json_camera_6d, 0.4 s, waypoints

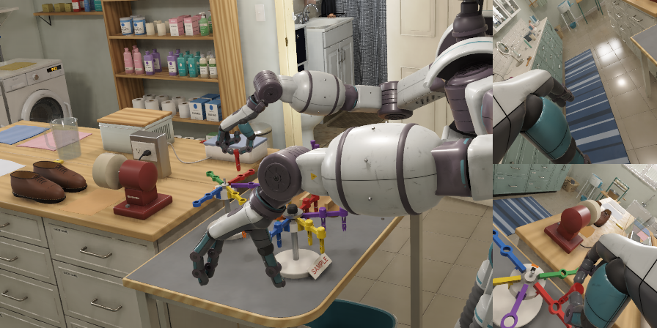R -34 -33 2140, 7 94 35, -96 -3 28, 6, tips 24 38 133, 27 73 135, 9 55 80. L -9 209 1215, 10 93 35, 94 3 -35, 119, tips 21 14 152, 30 -130 154, 6 -130 154. Base. Camera 952, -9 -93 -35
{"right": {"position": [-0.034, -0.033, 2.140], "rotation": [-0.275, 0.351, -0.895, -0.959, -0.032, 0.282], "gripper": 0.006, "thumb": [0.024, 0.038, 0.133], "index": [0.027, 0.073, 0.135], "middle": [0.009, 0.055, 0.080]}, "left": {"position": [-0.009, 0.209, 1.215], "rotation": [0.333, -0.359, 0.872, 0.938, 0.033, -0.345], "gripper": 0.119, "thumb": [0.021, 0.014, 0.152], "index": [0.030, -0.130, 0.154], "middle": [0.006, -0.130, 0.154]}, "base": [0.000, 0.000, 0.000]}

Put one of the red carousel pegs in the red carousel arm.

{"right": {"position": [-0.023, 0.004, 2.152], "rotation": [-0.273, 0.353, -0.895, -0.957, -0.006, 0.290], "gripper": 0.000, "thumb": [0.025, 0.045, 0.131], "index": [0.028, 0.065, 0.132], "middle": [0.009, 0.055, 0.079]}, "left": {"position": [-0.009, 0.208, 1.215], "rotation": [0.333, -0.359, 0.872, 0.938, 0.033, -0.345], "gripper": 0.119, "thumb": [0.021, 0.014, 0.152], "index": [0.030, -0.130, 0.154], "middle": [0.006, -0.130, 0.154]}, "base": [0.000, 0.000, 0.000]}
